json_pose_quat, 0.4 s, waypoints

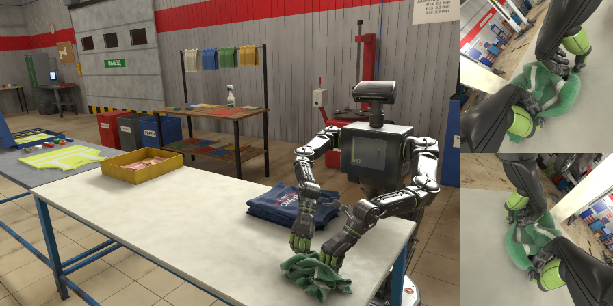R 690 47 16, 8 -3 -100, 91 41 6, 10, tips 15 35 123, 20 59 125, 4 60 125, -12 56 122, -28 58 109. L 721 169 16, 9 5 -99, -84 54 -5, 9, tips 16 -35 124, 21 -59 125, 4 -60 125, -13 -56 122, -28 -58 109. Base. Camera 1607 640 729, -66 -69 -29, -71 71 -6
{"right": {"position": [0.690, 0.047, 0.016], "rotation": [0.040, 0.545, 0.837, 0.009], "gripper": 0.010, "thumb": [0.015, 0.035, 0.123], "index": [0.020, 0.059, 0.125], "middle": [0.004, 0.060, 0.125], "ring": [-0.012, 0.056, 0.122], "little": [-0.028, 0.058, 0.109]}, "left": {"position": [0.721, 0.169, 0.016], "rotation": [0.052, -0.477, 0.877, 0.001], "gripper": 0.009, "thumb": [0.016, -0.035, 0.124], "index": [0.021, -0.059, 0.125], "middle": [0.004, -0.060, 0.125], "ring": [-0.013, -0.056, 0.122], "little": [-0.028, -0.058, 0.109]}, "base": [0.000, 0.000, 0.000]}

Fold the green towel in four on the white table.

{"right": {"position": [0.692, 0.048, 0.012], "rotation": [0.038, 0.545, 0.838, 0.004], "gripper": 0.000, "thumb": [0.019, 0.066, 0.108], "index": [0.020, 0.042, 0.118], "middle": [0.005, 0.051, 0.121], "little": [-0.028, 0.057, 0.109]}, "left": {"position": [0.723, 0.169, 0.013], "rotation": [0.049, -0.477, 0.877, 0.005], "gripper": 0.000, "thumb": [0.020, -0.067, 0.108], "index": [0.020, -0.042, 0.117], "middle": [0.004, -0.050, 0.121], "ring": [-0.013, -0.055, 0.121], "little": [-0.027, -0.058, 0.109]}}
